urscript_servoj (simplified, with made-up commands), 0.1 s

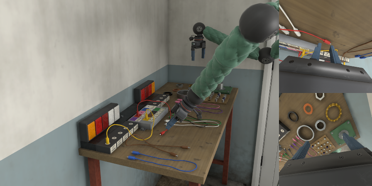R joints 50 5 -36 79 34 -116 39, 887 5 255, 0 0 -100, 0 -100 0, 110. L joints -5 88 -41 111 13 -43 -76, 547 704 50, 52 34 -78, -57 82 -3, 28. Torso joints 900. Camera -274 1626 604, 71 -64 -30, -67 -74 -3
right: servoj([0.8760, 0.0952, -0.6339, 1.3702, 0.5953, -2.0252, 0.6729])
right: rq_move(0)
left: servoj([-0.0882, 1.5438, -0.7076, 1.9379, 0.2349, -0.7523, -1.3211])
left: rq_move(190)
set_torso([0.900])

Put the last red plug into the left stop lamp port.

left: servoj([-0.0097, 1.4203, -0.6522, 1.9233, 0.4159, -1.0970, -1.2767])
